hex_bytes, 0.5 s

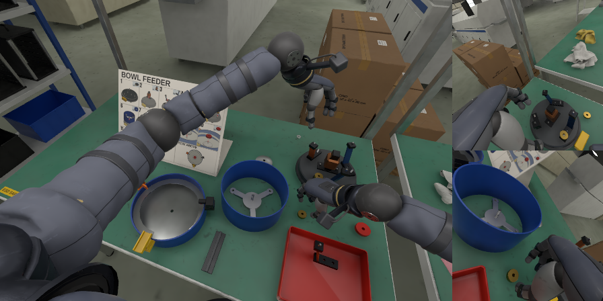R 236 560 285, 1 100 1, -42 0 91, 23, tips 15 21 124, 15 74 126, 6 44 74, -10 40 66, -21 40 59. L 254 358 443, 23 94 -25, -76 1 -65, 64, tips 15 -8 125, 24 -87 126, 7 -87 125, -10 -40 66, -21 -40 60. Base. Head 20 48. Camera 1439, 0 74 67, 100 0 0

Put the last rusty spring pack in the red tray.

800800800800800800C2D80080080080080080080080080080080080080080080068A5F6C957B943B88A9548017A28027FF8978017FF87F801800800800800800800800800800800800
